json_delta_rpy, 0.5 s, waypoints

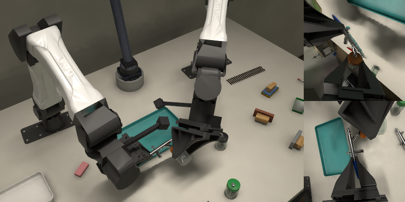R 365 -126 90, -11 46 -88, 99 6 -10, 10. L 410 -61 100, 50 -50 -70, -1 81 -59, 32. Camera 775 -341 739, -62 35 -70, 49 87 -1

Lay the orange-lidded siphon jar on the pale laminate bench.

{"right": {"position": {"x": -12.3, "y": -6.7, "z": -4.3}, "rotation": {"roll": -2.2, "pitch": 2.6, "yaw": 0.9}, "grip": 0.01}, "left": {"position": {"x": 24.3, "y": 13.8, "z": 6.8}, "rotation": {"roll": 8.6, "pitch": 1.1, "yaw": 6.1}, "grip": 0.29}}
